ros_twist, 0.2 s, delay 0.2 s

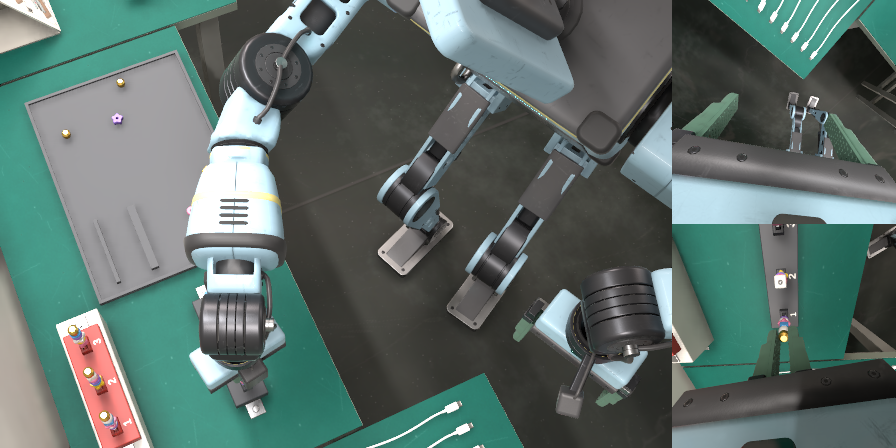R 655 -31 900, 0 0 -100, -96 27 0, 12. L 426 284 1056, 0 0 -100, 0 -100 0, 110. Base. Camera 833 216 2099, -32 -22 -92, -64 76 4

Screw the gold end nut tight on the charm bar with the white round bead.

right_twist: {linear: {x: 0.000, y: 0.002, z: 0.000}, angular: {x: -0.01, y: 0.01, z: -2.10}}
right_gripper: {position: 0.008}
left_twist: {linear: {x: 0.000, y: 0.000, z: 0.000}, angular: {x: 0.00, y: 0.00, z: 0.00}}
left_gripper: {position: 0.110}
cmd_vel: {linear: {x: 0.000, y: 0.000}, angular: {z: 0.00}}
